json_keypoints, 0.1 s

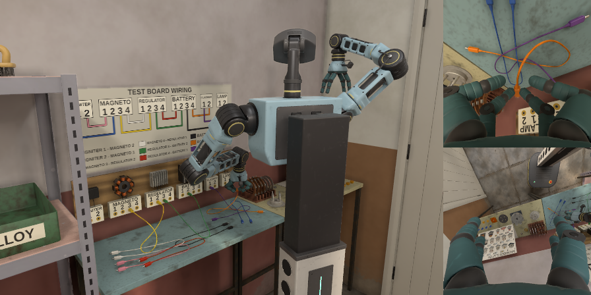R 266 -394 624, 0 0 -100, 0 100 0, 112, tips 19 -66 131, 19 66 131, -19 66 131, -19 -66 131. L 436 39 126, 33 -11 -94, 31 95 0, 29, tips 19 23 109, 19 -23 109, -19 -11 133, -19 11 132. Base. Camera -946 686 692, 90 -37 -22, -38 -93 -1
{"right": {"points": [266.3, -394.4, 744.1, 266.0, -460.0, 623.9, 266.0, -328.3, 624.2], "thumb": [18.6, -65.8, 131.2], "index": [18.6, 65.7, 131.2], "middle": [-18.6, 65.7, 131.2], "ring": [-18.6, -65.7, 131.2]}, "left": {"points": [396.2, 52.4, 237.9, 443.8, 62.3, 125.4, 428.5, 15.4, 125.7], "thumb": [18.6, 22.7, 109.1], "index": [18.6, -22.8, 109.1], "middle": [-18.6, -11.1, 132.7], "ring": [-18.6, 11.3, 132.5]}, "base": [0.0, 0.0, 0.000]}

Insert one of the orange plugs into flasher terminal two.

{"right": {"points": [266.2, -394.3, 744.1, 266.0, -460.0, 624.0, 266.0, -328.3, 624.1]}, "left": {"points": [416.8, 53.2, 244.5, 458.8, 79.9, 132.5, 460.8, 30.0, 132.5], "thumb": [18.6, 23.2, 109.1], "index": [18.6, -23.7, 108.9], "middle": [-18.6, 6.7, 124.7], "ring": [-18.6, -6.3, 124.5]}}
